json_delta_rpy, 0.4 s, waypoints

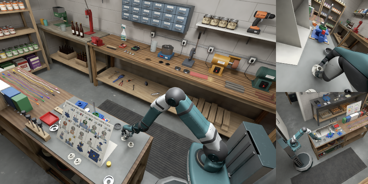R 582 -159 35, 18 21 -96, 76 -65 0, 9, tips 15 29 124, 16 61 125, 6 44 72. Base. Camera 414 505 1008, 12 -78 -61, -97 -22 9

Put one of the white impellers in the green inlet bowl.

{"arm": {"position": {"x": -1.1, "y": -0.8, "z": -0.7}, "rotation": {"roll": 6.6, "pitch": -5.8, "yaw": -9.8}, "grip": 0.00, "thumb": {"thumb_x": 0.1, "thumb_y": 6.1, "thumb_z": -0.6}, "index": {"index_x": 0.0, "index_y": -4.5, "index_z": -0.9}, "middle": {"middle_x": 0.0, "middle_y": 0.0, "middle_z": -2.3}}, "base": {"forward": -0.1, "left": 0.0, "turn_left": 0.0}}
